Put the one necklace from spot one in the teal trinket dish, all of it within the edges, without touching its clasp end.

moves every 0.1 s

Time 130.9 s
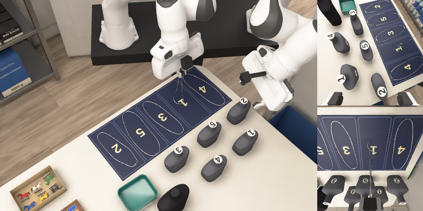C556 R526730436519595476578500563000e504641558 L578720408450586487468496595080e623633523

hold
hold
hold
hold
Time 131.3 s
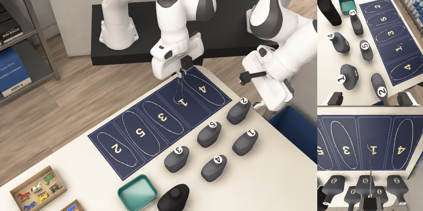C556 R526730436519595476578500563000e504641558 L578720408450586487468496595080e623633523

hold
hold
hold
hold
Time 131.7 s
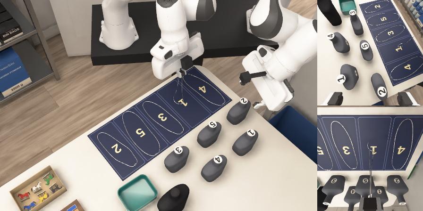C556 R526730436519595476578500563000e504641558 L578720408450586487468496595080e623633523

hold
hold
hold
hold
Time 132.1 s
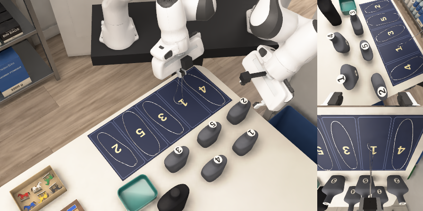C556 R526730436519595476578500563000e504641558 L578720408450586487468496595080e623633523

hold
hold
hold
hold
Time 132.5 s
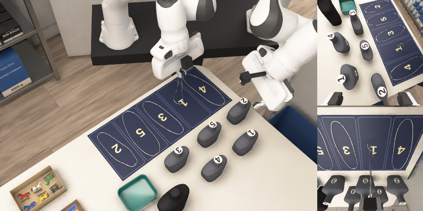C556 R526730436519595476578500563000e504641558 L578720408450586487468496595080e623633523

hold
hold
hold
hold
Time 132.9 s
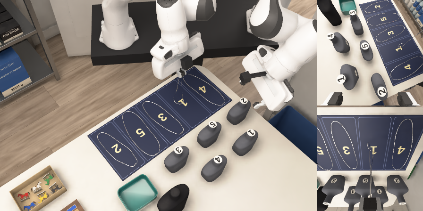C556 R526730436519595476578500563000e504641558 L578720408450586487468496595080e623633523

hold
hold
hold
hold
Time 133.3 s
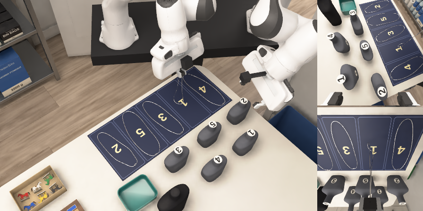C556 R526730436519595476578500563000e504641558 L578720408450586487468496595080e623633523

hold
R500497500500501500500
R500493500
R500488499500501500500
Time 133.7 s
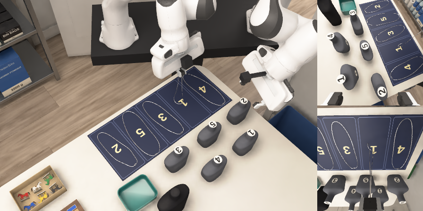C556 R526729436519595476578500562000e504642559 L578720408450586487468496595080e623633523

R499485496500502500500
R498480495500503500500
R497478493500504500500
R496479492500504500500
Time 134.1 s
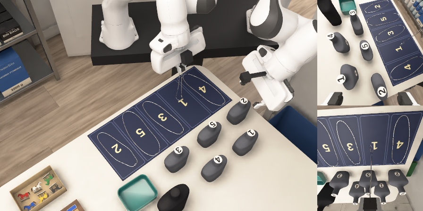C556 R526722435518595475580500559000e504643561 L578720408450586487468496595080e623633523

R496483490500504500500
R495487488500505499500
R494491486500505499500
R493496484500504500500
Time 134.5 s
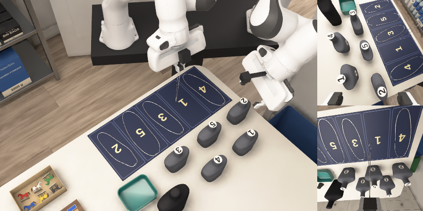C556 R523715429517595474585499553000e505643559 L578720408450586487468496595080e623633523

R493499482500504500500
R492499479499504500500
R491499478499505499500
R490499476500505499500
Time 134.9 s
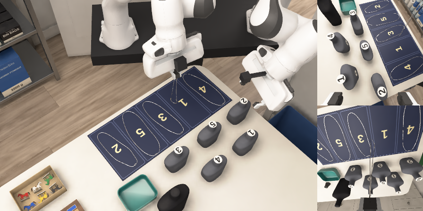C556 R520714420515595472588499547000e506642551 L578720408450586487468496595080e623633523

R489499474500504499500
R489500472499504499500
R488500471499505500500
R487499469499505500500
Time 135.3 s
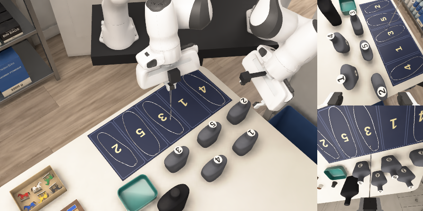C556 R515714408514595471591499541000e507641539 L578720408450586487468496595080e623633523

R486498468499504499500
R486499467499504499500
R486499466499505499500e503507470
R486499465499505499500e504510470
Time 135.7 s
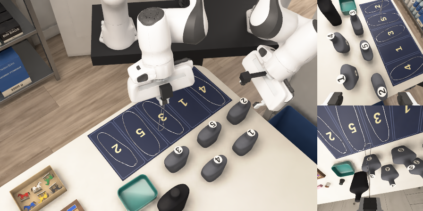C556 R509714394513595470594498534000e507642525 L578720408450586487468496595080e623633523

R485499465499504499500e502510469
R485499465499504499500
R486499466498504499500
R487500467498504500500
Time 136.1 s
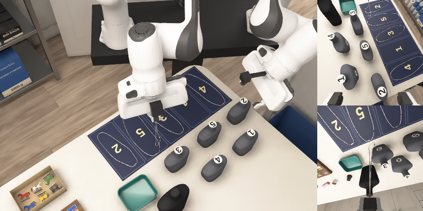C556 R503713378512594468596497528000e507647512 L578720408450586487468496595080e623633523

R487500467499505500500
R487500468499505499500
R487501470499504499500e498516473
R488501472498504499500e498517475
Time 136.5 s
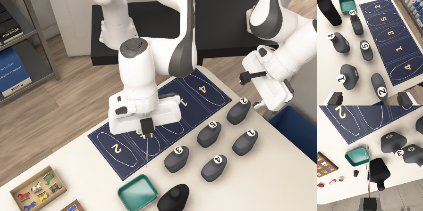C556 R497713364510594467598497521000e506654499 L578720408450586487468496595080e623633523

R490502473499504499500
R490502475499505499500
R490502477499505499500
R493502479498504499500
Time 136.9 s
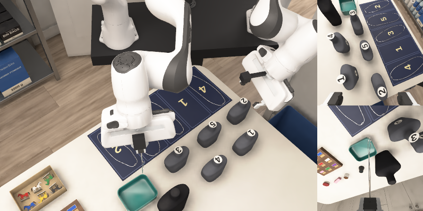C556 R493714353509594466599496514000e504660489 L578720408450586487468496595080e623633523

R492501481498504499500
R494501483499504499500
R494500485499504499500
R495501488499504499500
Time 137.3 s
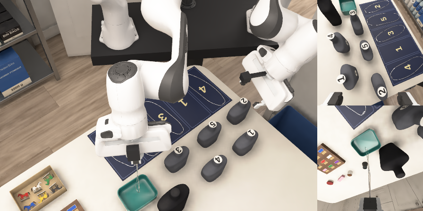C556 R490714346507593464600495508000e501665483 L578720408450586487468496595080e623633523

R496502490499504499500
R497504491499504499500
R496507493499504499500
R497513495499503499500
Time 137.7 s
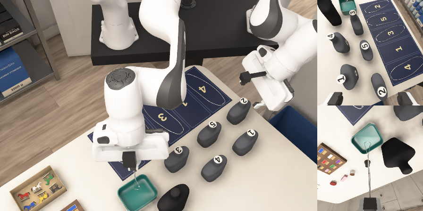C556 R488716342506593463600494501000e499668480 L578720408450586487468496595080e623633523

R499519496499502500500e504511496
R500525497499502500500e506512497
R500528499e505510498
R499527501e504509498
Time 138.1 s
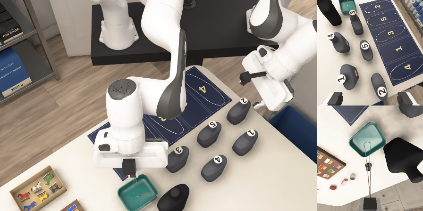C556 R488726340506592461600493499000e501672478 L578720408450586487468496595080e623633523

R500525500
R501519500
R500514500
hold
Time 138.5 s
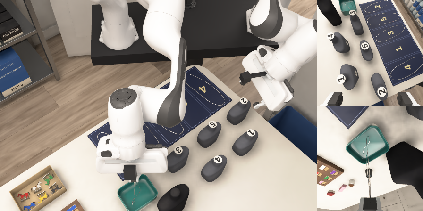C556 R488735341506592461600493499000e502675477 L578720408450586487468496595080e623633523

R500501500
hold
hold
hold
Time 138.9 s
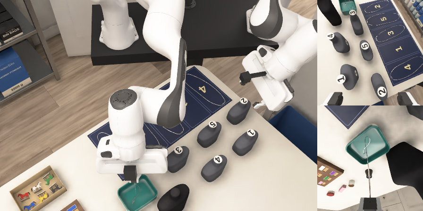C556 R488735341506592461600493499000e502675477 L578720408450586487468496595080e623633523

hold
hold
hold
hold
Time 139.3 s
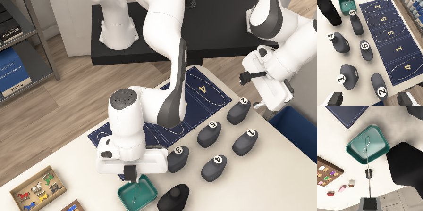C556 R488735341506592461600493499000e502675477 L578720408450586487468496595080e623633523

hold
hold
hold
hold
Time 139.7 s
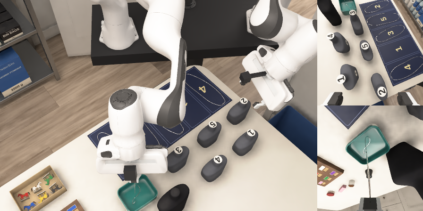C556 R488735341506592461600493499000e502675477 L578720408450586487468496595080e623633523

hold
hold
hold
R500508500
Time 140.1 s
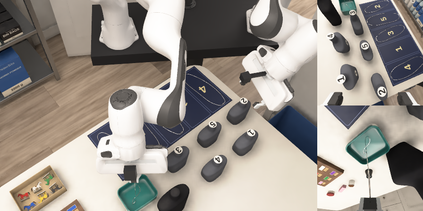C556 R488735341506592461600493499000e502675477 L578720408450586487468496595080e623633523

R500517500501500500500
R500527501
R500532501501500500500
R501535501e503517495
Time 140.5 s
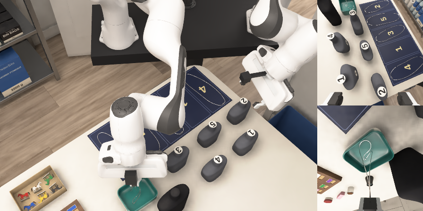C556 R488745341506593463600494499000e502679475 L578720408450586487468496595080e623633523

R500535500501500500500
R500535500
R499533500501500500500
R500530500
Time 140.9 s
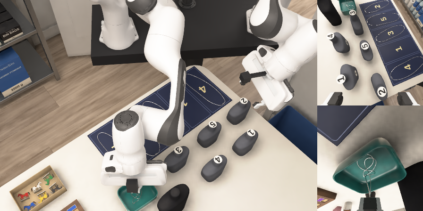C556 R488761341505593464600494499000e502687473 L578720408450586487468496595080e623633523

R501523500
R500515500500500500500
R500507500
hold
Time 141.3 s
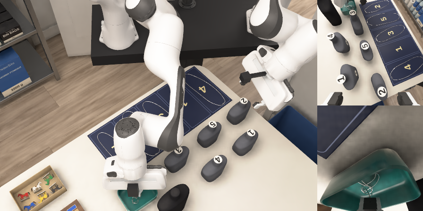C556 R488768341505593465600494499000e501690471 L578720408450586487468496595080e623633523

hold
hold
R500500500501500500525
hold
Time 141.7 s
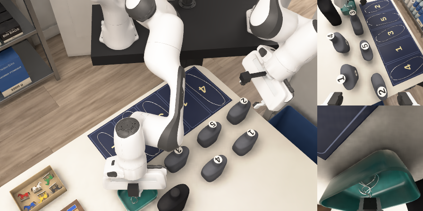C556 R488768341506594465600494499000e501690471 L578720408450586487468496595080e623633523

hold
hold
hold
hold
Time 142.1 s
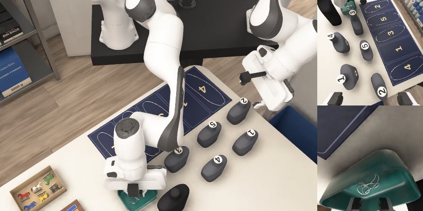C556 R488768341505594465600494499025e501690471 L578720408450586487468496595080e623633523

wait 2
R500494500
R500486500
R500472501e505487506
R500461504
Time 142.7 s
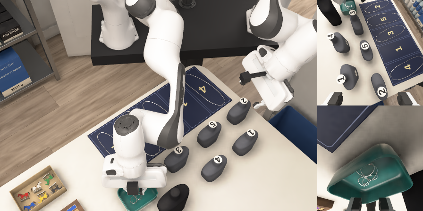C556 R488764341506594465600494499025e502687472 L578720408450586487468496595080e623633523

R500455507
R498455509
R498459511
R498464510e505480514
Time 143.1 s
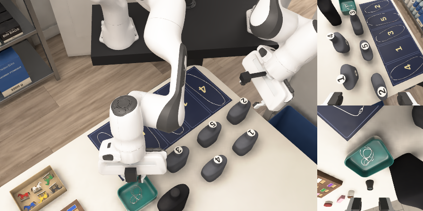C556 R487743345506593465600493499025e503675478 L578720408450586487468496595080e623633523

R499476507
R500488504
R499496502
hold
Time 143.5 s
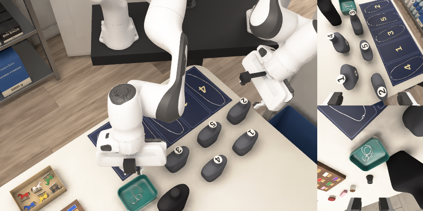C556 R487736347506594465600494499025e504672481 L578720408450586487468496595080e623633523

hold
hold
hold
hold
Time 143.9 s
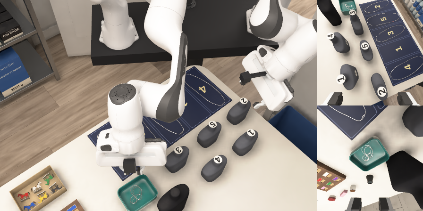C556 R487736347505594465600494499025e504672481 L578720408450586487468496595080e623633523

hold
hold
hold
hold
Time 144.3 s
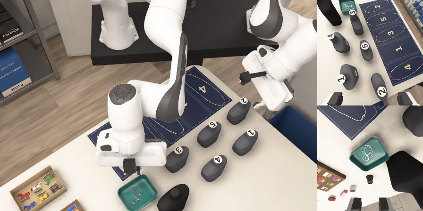C556 R487736347505594465600494499025e504672481 L578720408450586487468496595080e623633523

done
